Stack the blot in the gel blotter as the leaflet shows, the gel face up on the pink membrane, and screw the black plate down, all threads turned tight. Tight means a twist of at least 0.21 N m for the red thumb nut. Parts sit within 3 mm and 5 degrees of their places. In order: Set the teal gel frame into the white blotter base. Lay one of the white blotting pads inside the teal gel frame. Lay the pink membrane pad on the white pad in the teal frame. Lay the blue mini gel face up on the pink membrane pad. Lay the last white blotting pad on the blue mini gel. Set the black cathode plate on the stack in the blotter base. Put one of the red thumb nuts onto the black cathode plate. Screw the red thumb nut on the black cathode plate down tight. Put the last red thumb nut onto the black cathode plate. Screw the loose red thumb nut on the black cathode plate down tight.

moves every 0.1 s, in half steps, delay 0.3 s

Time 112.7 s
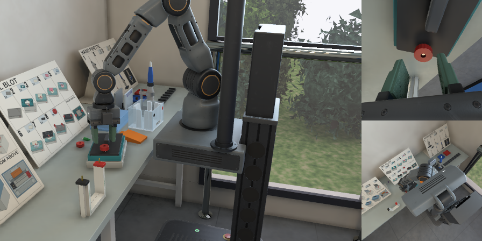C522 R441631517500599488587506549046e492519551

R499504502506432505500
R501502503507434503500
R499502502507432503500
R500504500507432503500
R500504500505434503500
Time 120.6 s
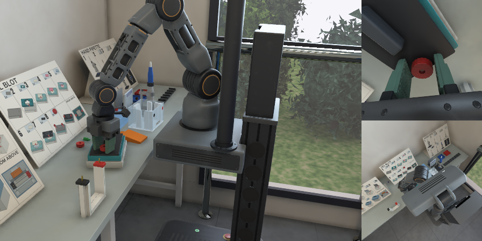C522 R441640518499600500593501463038e487523546

R500500500502392501500
R501500498502392501500
R500500500502390501500
R499500502502390501500
R500500500502390501500
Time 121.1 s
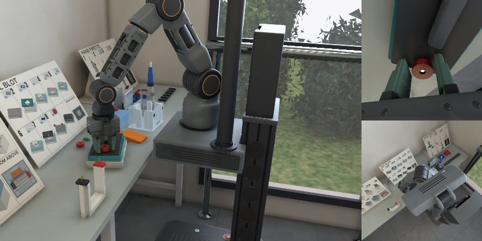C522 R441639518500600500580500560038e487523546

R500500500503394499483
R500500500503414499500
R500500500500438500500
R500500500500468500500
R500500500500490500500
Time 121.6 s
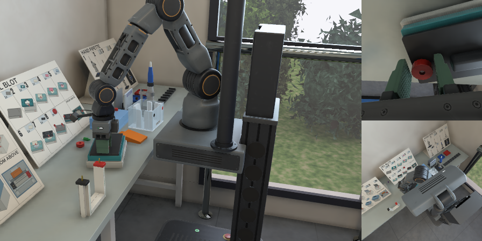C522 R441640518500600501492499600038e487523546

R500500500500498500500
hold
hold
R500500500500524500500
R500500500500550500500
R500500500498576499500
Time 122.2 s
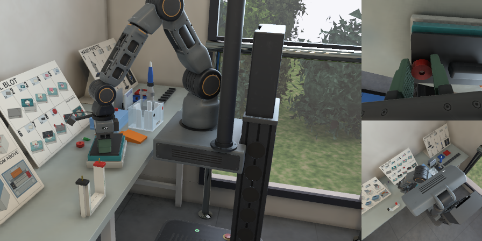C522 R441640518500600500471500596029e487523546

R500500500497598501500
R500500500497608501500
R498500499497610501500
R499500497497610501500
R499500497497610501500
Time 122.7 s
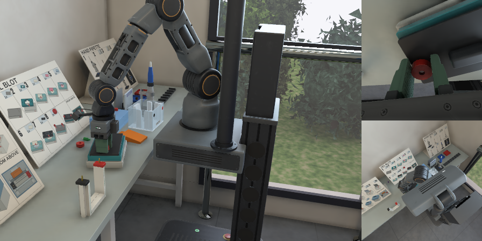C522 R441640518500600501525499597029e487523546

R499500497496610500500
R499500497495610502500
R497498496496610503500
R497498496497610501500
R497498496497610501500
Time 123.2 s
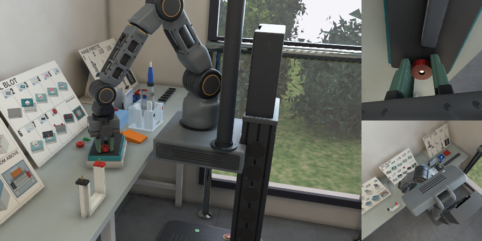C522 R441640518501600501596499529029e487523546

R496498498497610501500
R496498498497610501500
R496498498497610501500
R496498498497610501500
R496498498497610501500
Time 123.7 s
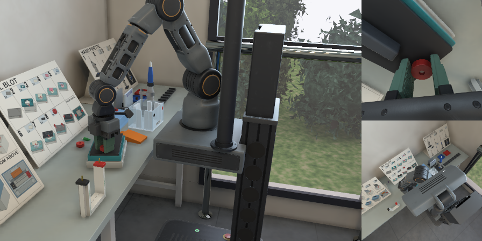C522 R441640518501600501574500433029e487523546

R496498498496610503500
R496498498496610503500
R496498498497610501500
R496498500497610501500
R496498500497610501500
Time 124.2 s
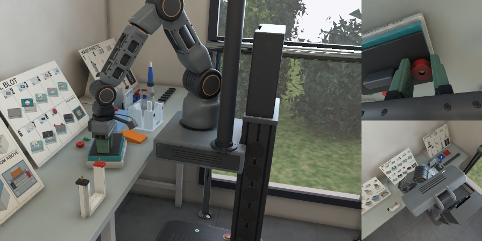C522 R441640518500600501481501402029e487523546

R496498500497612501500
R496498500496612503500
R497498501496610503500
R497498501497610501500
R497498501499606502510
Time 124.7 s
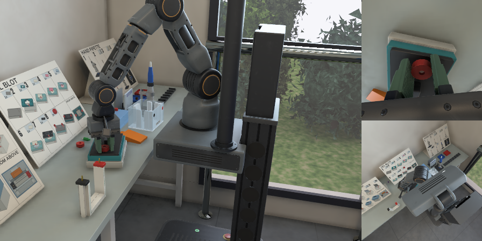C522 R441640518501600501406501466029e487523546

R497498501499588502509
R497498501499562502500
R497498501499534502500
R500498500500506500500
R502500501500478500500
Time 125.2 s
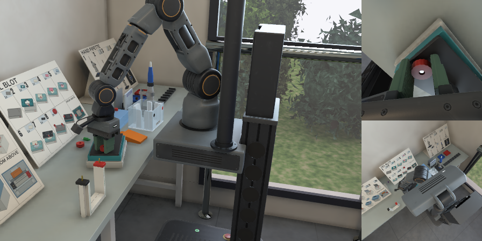C522 R441640518500600500422500562031e487523546

R500500500500452500500
R500500500500424500500
R500500500502402501500
R500500500502392501500
R500500500502390501500
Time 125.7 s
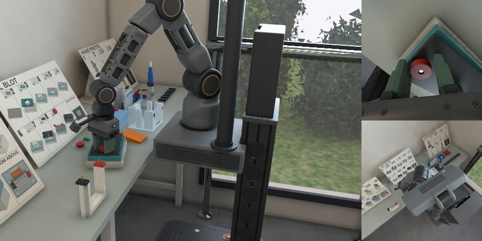C522 R441639518500600500417500556038e487523546

R500500500502390501500
R500500500503390499500
R500500500503392499500
R500500500500390500500
R502500501500390500500
